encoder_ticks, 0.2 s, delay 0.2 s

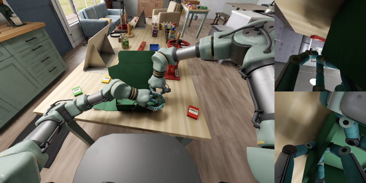R joints 109 20 -127 91 -83 73 131, 503 -104 826, -10 5 -99, 8 100 4, 7, tips 0 -18 145, 7 3 142, -9 4 143. L joints 55 24 -66 112 -116 54 104, 419 -126 866, 0 -89 -45, 70 32 -63, 3, tips 0 -2 140, 11 -7 147, -11 -7 147. Torso joints 261. Base. Head 0 47. Camera 102 0 1297, 68 0 -73, 0 -100 0
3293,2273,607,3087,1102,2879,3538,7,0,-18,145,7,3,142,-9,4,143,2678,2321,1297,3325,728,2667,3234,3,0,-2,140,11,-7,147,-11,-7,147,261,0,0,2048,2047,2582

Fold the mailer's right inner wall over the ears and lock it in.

3289,2270,608,3081,1104,2879,3535,1,0,-9,142,4,0,140,-3,0,140,2671,2317,1296,3317,739,2673,3237,28,0,43,152,11,-6,147,-10,-6,147,260,0,0,2048,2047,2582
